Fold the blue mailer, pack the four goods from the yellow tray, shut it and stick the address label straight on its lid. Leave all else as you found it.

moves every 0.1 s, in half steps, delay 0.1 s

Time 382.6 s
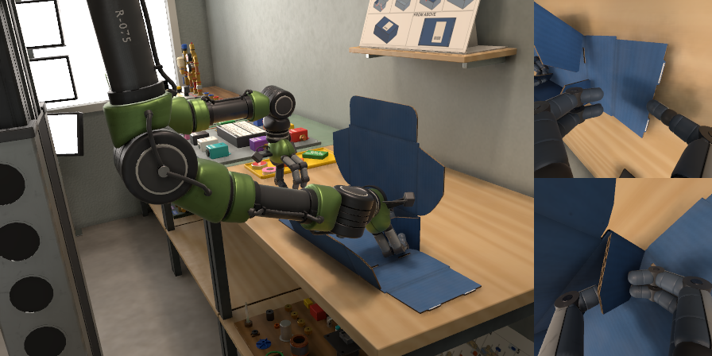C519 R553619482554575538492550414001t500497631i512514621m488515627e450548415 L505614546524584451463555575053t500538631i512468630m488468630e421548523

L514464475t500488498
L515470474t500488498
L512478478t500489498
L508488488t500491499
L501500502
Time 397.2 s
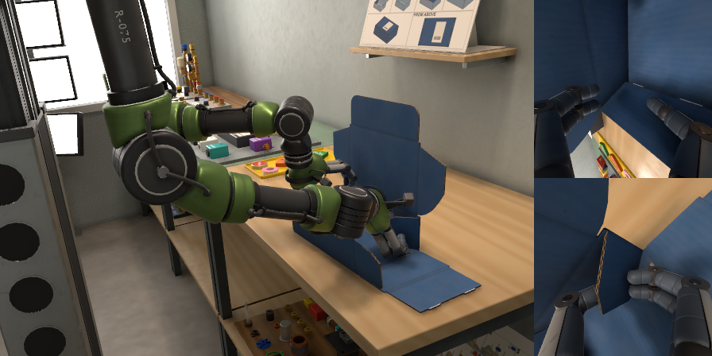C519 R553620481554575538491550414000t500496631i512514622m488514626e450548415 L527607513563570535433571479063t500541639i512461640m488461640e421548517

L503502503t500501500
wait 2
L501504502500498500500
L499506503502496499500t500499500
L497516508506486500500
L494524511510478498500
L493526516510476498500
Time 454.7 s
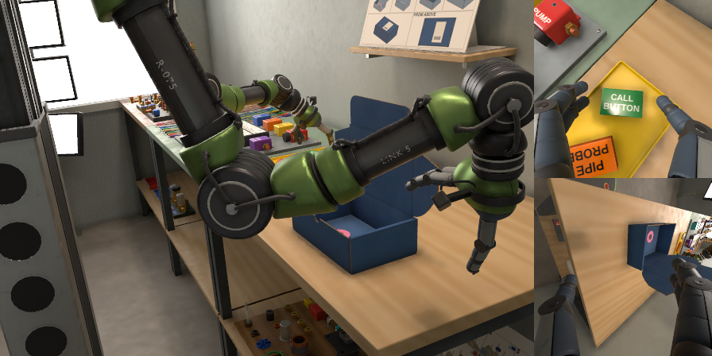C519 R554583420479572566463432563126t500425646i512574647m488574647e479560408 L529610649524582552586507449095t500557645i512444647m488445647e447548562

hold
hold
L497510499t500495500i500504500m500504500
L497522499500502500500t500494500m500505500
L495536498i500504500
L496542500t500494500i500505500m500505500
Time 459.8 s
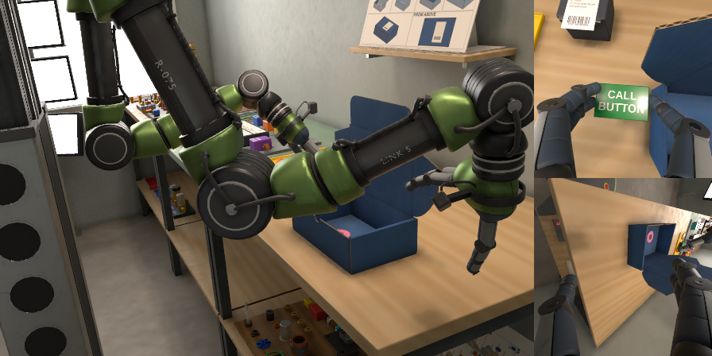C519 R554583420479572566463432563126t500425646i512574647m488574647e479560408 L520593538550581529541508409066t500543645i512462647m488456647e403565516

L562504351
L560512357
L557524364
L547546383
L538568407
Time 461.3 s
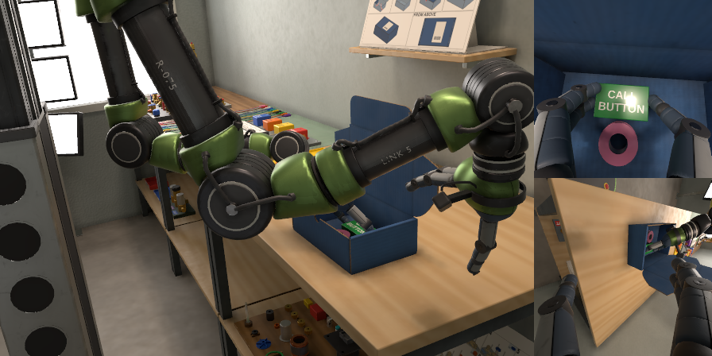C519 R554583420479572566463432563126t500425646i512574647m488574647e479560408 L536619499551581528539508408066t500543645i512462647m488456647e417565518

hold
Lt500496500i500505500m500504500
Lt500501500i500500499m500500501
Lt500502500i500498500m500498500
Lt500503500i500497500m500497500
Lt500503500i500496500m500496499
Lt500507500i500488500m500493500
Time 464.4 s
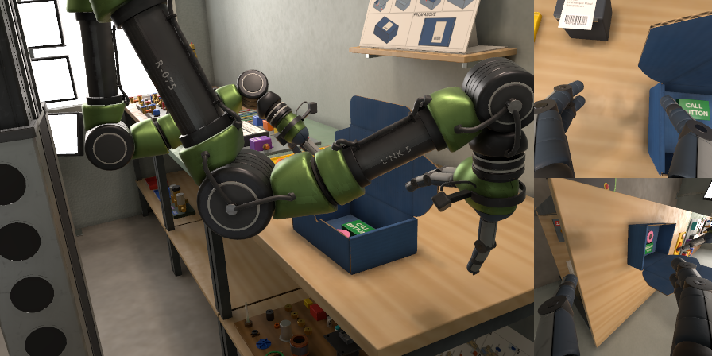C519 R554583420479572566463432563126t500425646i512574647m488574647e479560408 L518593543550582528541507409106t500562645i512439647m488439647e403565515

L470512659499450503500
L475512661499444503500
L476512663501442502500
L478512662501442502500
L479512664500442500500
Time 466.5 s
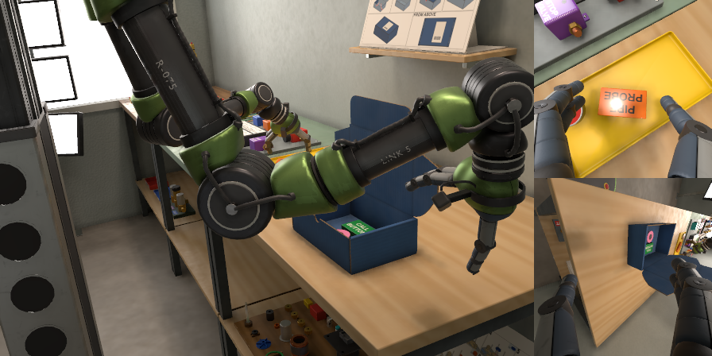C519 R554583420479572566463432563126t500425646i512574647m488574647e479560408 L506610634508582557597506478106t500562645i512439647m488439647e430562539

L499536498t500495500
L499544498t500495500i500505500m500504500
L498542501t500495500i500505500m500504500
L497534499t500495500i500505500
L497522499t500495500i500505500m500504500
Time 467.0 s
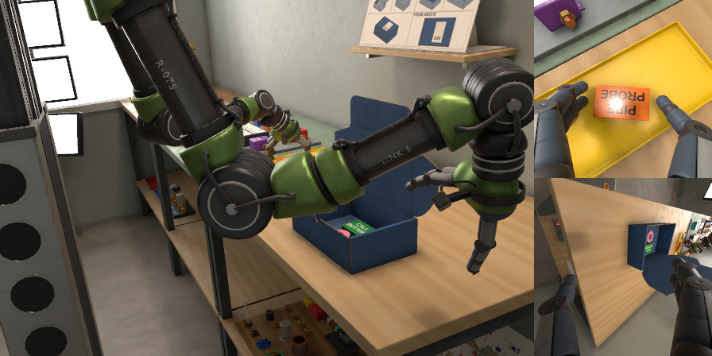C519 R554583420479572566463432563126t500425646i512574647m488574647e479560408 L506616634508582557597506478094t500555645i512445647m488444647e430562540

Lt500495500i500505500m500504500
Lt500495500i500505500m500504500
Lt500495500i500505500m500504500
Lt500495500i500505500m500504500
Lt500499500i500505500m500504500
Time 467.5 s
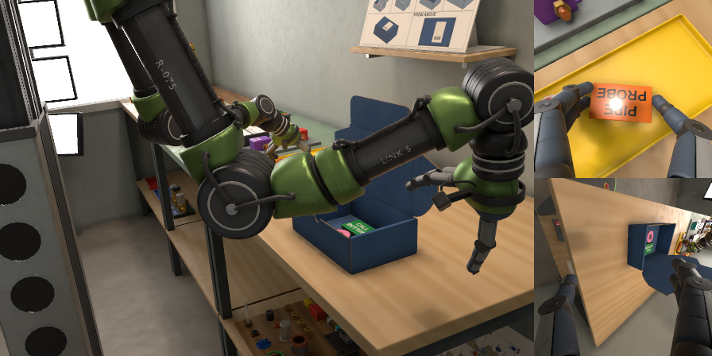C519 R554583420479572566463432563126t500425646i512574647m488574647e479560408 L506619634508582557597506478081t500549645i512452647m488448647e430562540

Li500505500m500499500
Li500505500
Lt500499500i500501500m500501500
Lt500495500i500502500m500504500
L498492501t500492500i500505500m500506500
L498482501t500489500i500507500m500508501
L498456501i500508500
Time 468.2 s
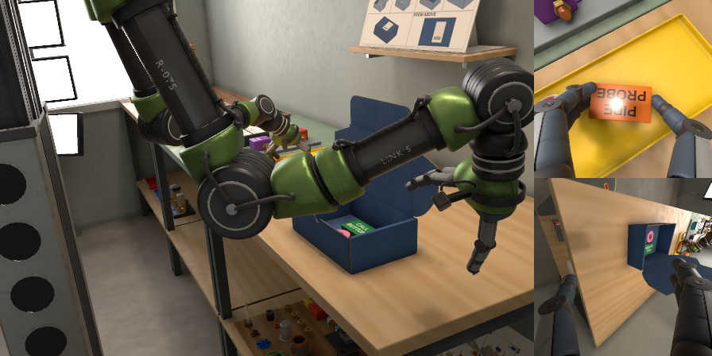C519 R554583420479572566463432563126t500425646i512574647m488574647e479560408 L506619634508582557597506478077t500547645i512456647m488449647e430562540

L498434501i500509499m500508500
L499430498
L497438499
L499456498
L500470500
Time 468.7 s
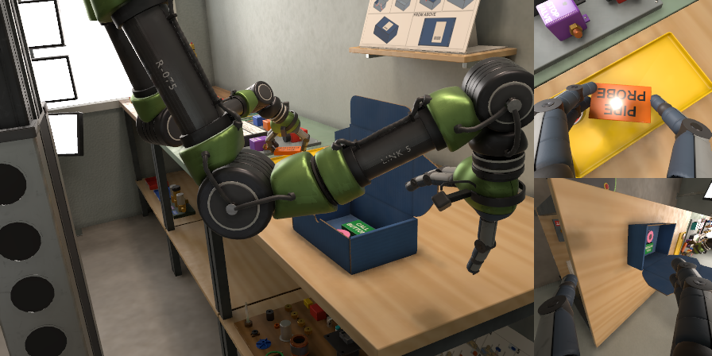C519 R554583420479572566463432563126t500425646i512574647m488574647e479560408 L506608634508582557597506478076t500546646i512457647m488450647e430562539

hold
L498490501
hold
hold
hold
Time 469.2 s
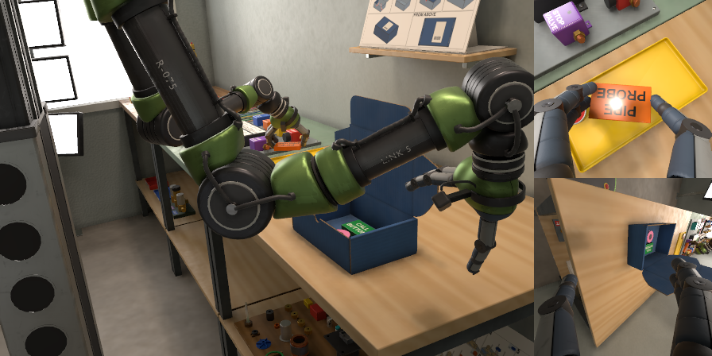C519 R554583420479572566463432563126t500425646i512574647m488574647e479560408 L506605634508582557597506478076t500546646i512457647m488450647e430562539

L499490477500506500500
L501478450500514500500
L504462410498528501500
L505450379498538501500
L504448358498544501500
L504452347498548501500
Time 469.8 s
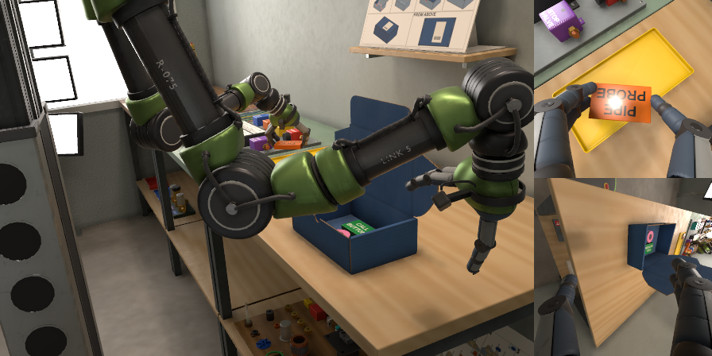C519 R554583420479572566463432563126t500425646i512574647m488574647e479560408 L507601623514582555594506467076t500546646i512457647m488450647e426563534

L506464340498550501500
L506478335500550500500
L506488335500550500500
L505494334499550498500
L505494334499552498500
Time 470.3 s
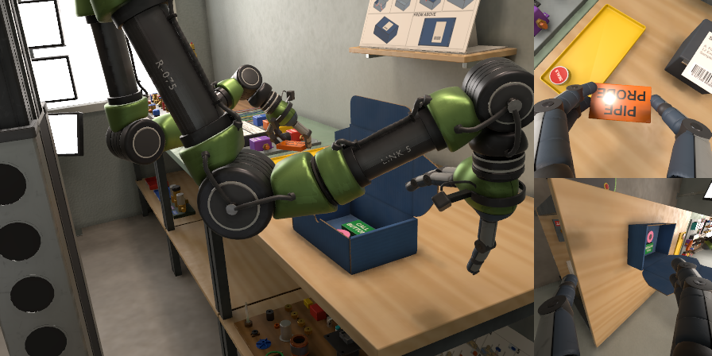C519 R554583420479572566463432563126t500425646i512574647m488574647e479560408 L509595590532582547577507436076t500546646i512457647m488450647e412565518

L505496334499552498500
L508496335499554498500
L508496335499552498500
L518496337499546498500
L527496338499536498500
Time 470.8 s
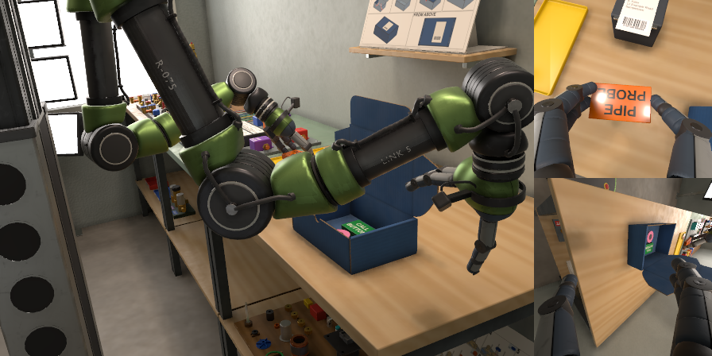C519 R554583420479572566463432563126t500425646i512574647m488574647e479560408 L510594560545582536554507416076t500546646i512457647m488450647e402565513

L541496343
L554496346
L565500352
L571504356
L573510362
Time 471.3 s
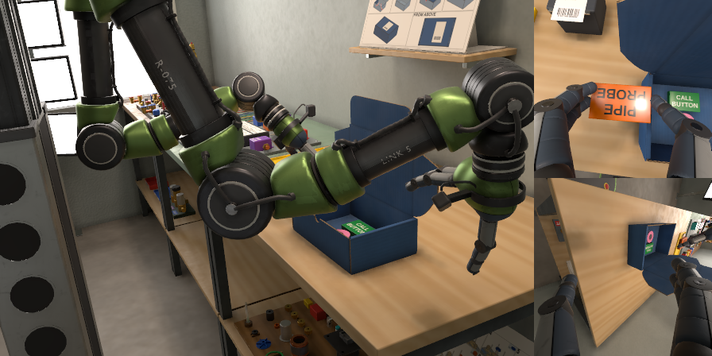C519 R554583420479572566463432563126t500425646i512574647m488574647e479560408 L518593530550582529540507409076t500546646i512457647m488450647e400564517

L574516370
L571532384
L566552404
L551574429
L536590455
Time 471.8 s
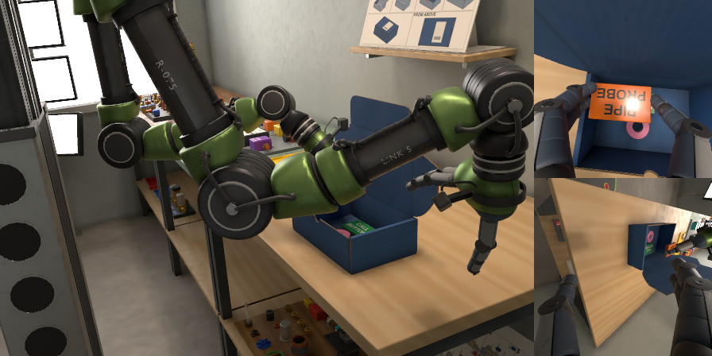C519 R554583420479572566463432563126t500425646i512574647m488574647e479560408 L533598506550582528540507409076t500546646i512457647m488450647e413565519

L519586477500502500500
L509572490
L501550497
L498534501
L498518501
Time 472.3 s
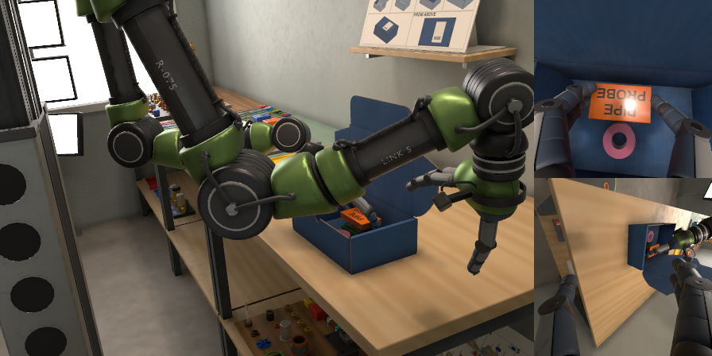C519 R554583420479572566463432563126t500425646i512574647m488574647e479560408 L538614500550582528540507408076t500546646i512457647m488450647e418565518

hold
hold
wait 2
Lt500495500i500504500m500504500
Lt500499500i500500499m500500501
Lt500502500i500498500m500498500
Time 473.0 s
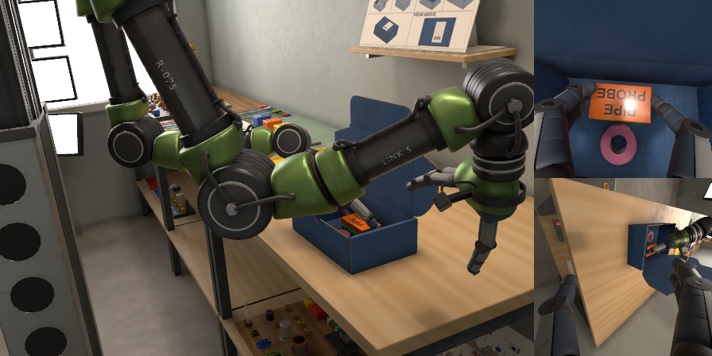C519 R554583420479572566463432563126t500425646i512574647m488574647e479560408 L538616500551582528539507408076t500546646i512457647m488449647e418565518

Lt500503500i500497500m500498500
Lt500504500i500496500m500497500
Lt500509500i500490500m500493500
Lt500510500i500489500m500492500
Lm500496500
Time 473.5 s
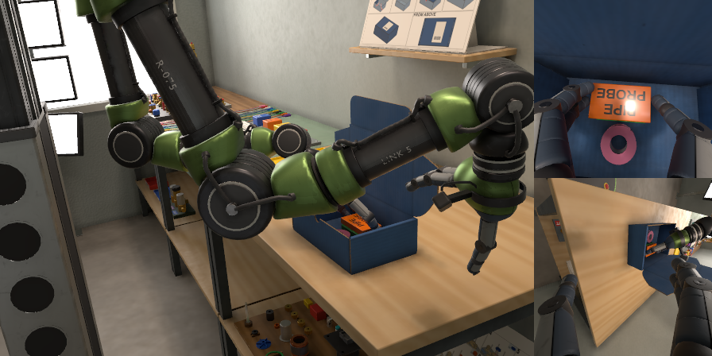C519 R554583420479572566463432563126t500425646i512574647m488574647e479560408 L538616500551582528539507408086t500551646i512452647m488445647e418565518

Lm500501500
Lt500501500
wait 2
L498494501
L498482501
L497460503
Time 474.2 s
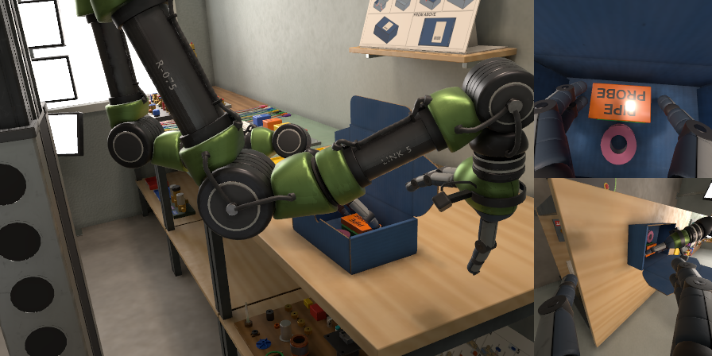C519 R554583420479572566463432563126t500425646i512574647m488574647e479560408 L538615500551582528539507408098t500558646i512443647m488442647e418565518

L494430507
L488408522
L478398546
L465410577
L452430604
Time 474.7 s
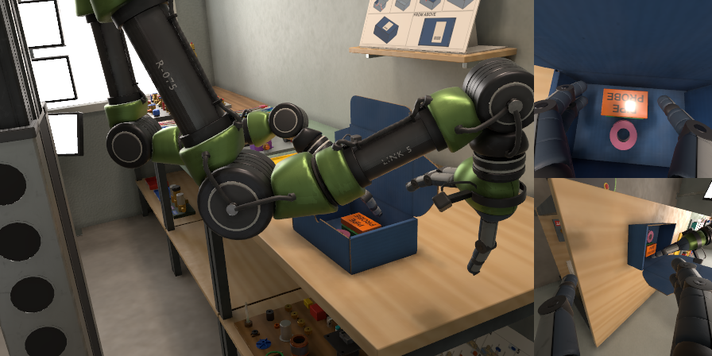C519 R554583420479572566463432563126t500425646i512574647m488574647e479560408 L537603502551582528539507408098t500558646i512443647m488442647e416565518

L444454622
L438472633500500500500
L436484639
L436492641
L442498627
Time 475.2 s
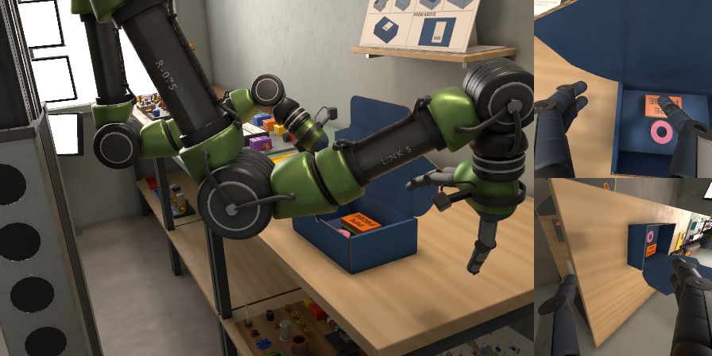C519 R554583420479572566463432563126t500425646i512574647m488574647e479560408 L527593525551582527539506408098t500558646i512443647m488442647e407565518

L453500601
L467502572
L478500546
L487500527
hold
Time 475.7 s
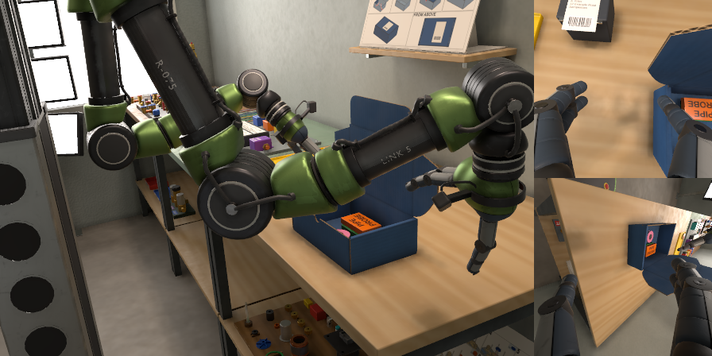C519 R554583420479572566463432563126t500425646i512574647m488574647e479560408 L518593544551582527539506408098t500558646i512443647m488442647e404565516

hold
hold
hold
L489500522496490502500t500492500i500508500m500507500
L478502548493480505500t500488500i500512500m500511500
L463504584487464510500m500511500
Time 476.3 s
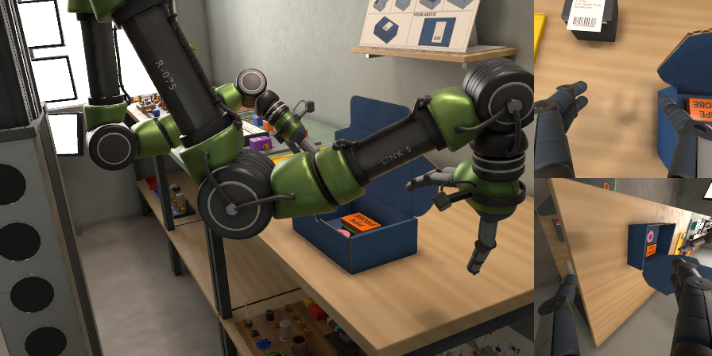C519 R554583420479572566463432563126t500425646i512574647m488574647e479560408 L517594547550582528541506409092t500555646i512446647m488445647e404565515

L453508612482452514500t500496500i500505500m500504500
L443510631478442515500i500501500
L441510641478438515500t500496500i500503500m500502500
L438510644478436515500t500498500i500501500
L438510644476436516500t500497500i500503500
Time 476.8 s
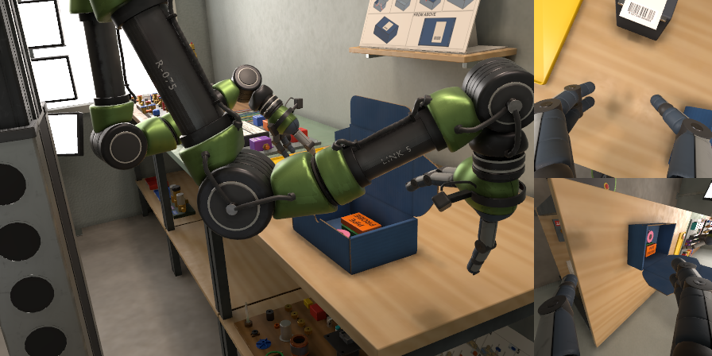C519 R554583420479572566463432563126t500425646i512574647m488574647e479560408 L509595567534589530565501424077t500547646i512454647m488452647e409565516

L438510644476436514500t500501500i500499500
L438510644475436512500i500499500
L438510644477436512500t500501500i500499500
L439512646476436510500
L438518644476436510500
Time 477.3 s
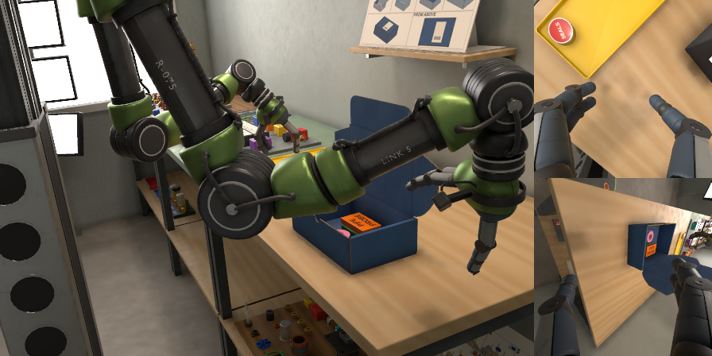C519 R554583420479572566463432563126t500425646i512574647m488574647e479560408 L497598595514596525591498458074t500546646i512455647m488454647e418565525

L439526642475436508500
L439540637477440507500
L443552629481448506500
L454552603489466505500
L465542577494482502500
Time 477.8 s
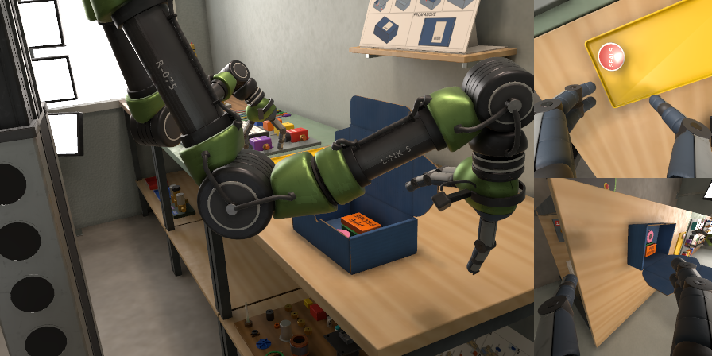C519 R554583420479572566463432563126t500425646i512574647m488574647e479560408 L486604622500599511600500499074t500546646i512455647m488454647e426562542

L477528548
L484518530
hold
hold
hold
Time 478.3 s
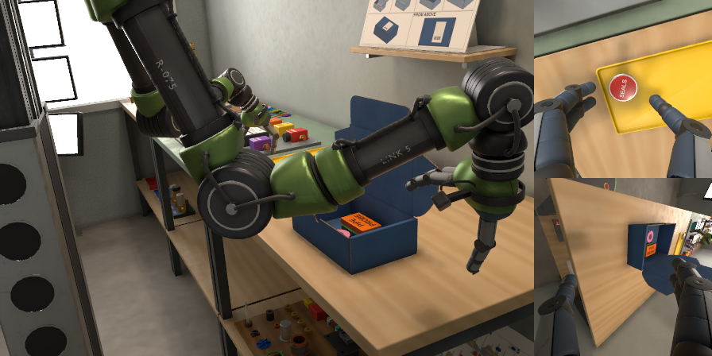C519 R554583420479572566463432563126t500425646i512574647m488574647e479560408 L481610633498600508600501507074t500546646i512455647m488454647e427559549

hold
L501510502
L503522503501498502500
L504532505
L506534504
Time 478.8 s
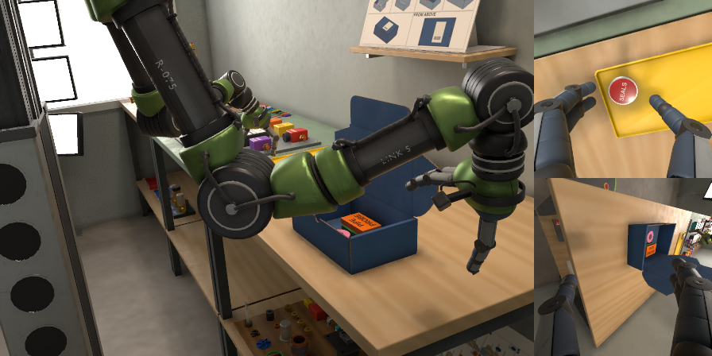C519 R554583420479572566463432563126t500425646i512574647m488574647e479560408 L482613634498600508600502507074t500546646i512455647m488454647e428559550

L506528504
L508518503
L516508507
L523504510
L531500513
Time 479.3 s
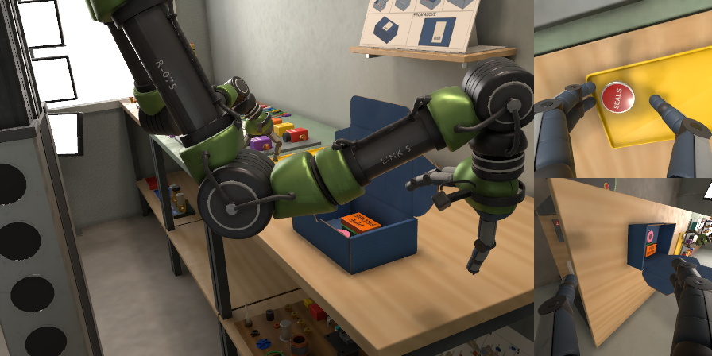C519 R554583420479572566463432563126t500425646i512574647m488574647e479560408 L484617635497600508600502507074t500546646i512455647m488454647e429558551

L534498514
L533498512
L525496509
L508486503
L491476495
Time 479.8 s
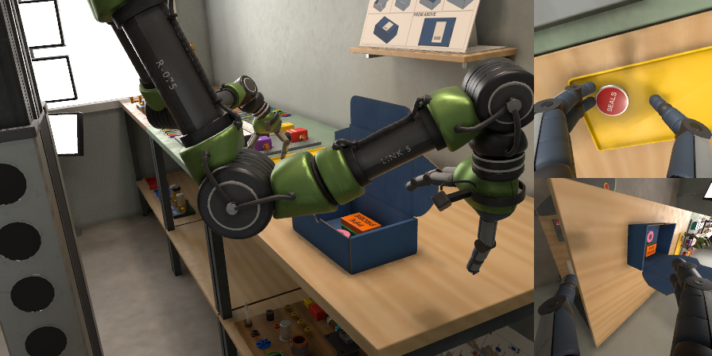C519 R554583420479572566463432563126t500425646i512574647m488574647e479560408 L490617638497600508600502508074t500546646i512455647m488454647e432556555

L480466489
L477464486
L481468486
L487476490
L491486493
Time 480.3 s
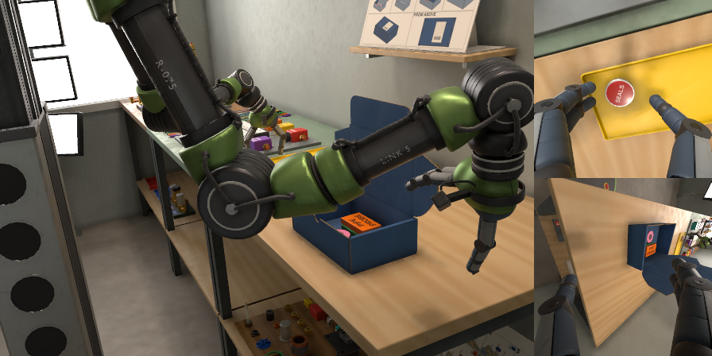C519 R554583420479572566463432563126t500425646i512574647m488574647e479560408 L487611636498600509600502508074t500546646i512455647m488454647e430557553

hold
hold
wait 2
L498510496t500495500i500505500m500504500
L498522496
L498538494i500505500m500505500
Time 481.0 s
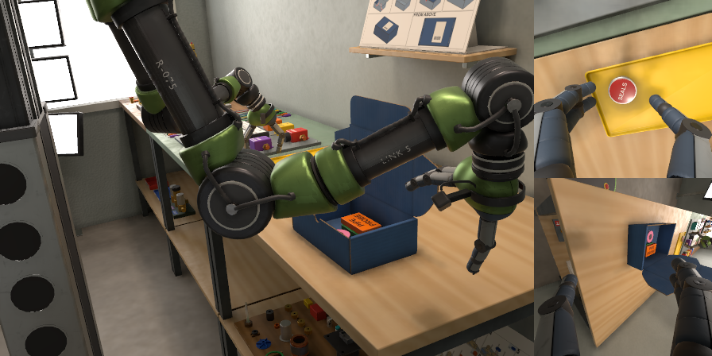C519 R554583420479572566463432563126t500425646i512574647m488574647e479560408 L486611635497600509600502508071t500544646i512457647m488456647e430558552

L496544495t500495500i500505500m500505500
L496542495t500495500i500505500m500505500
L497534497t500495500i500505500m500505500
L499522498t500495500i500505500m500505500
Lt500495500i500505500m500505500
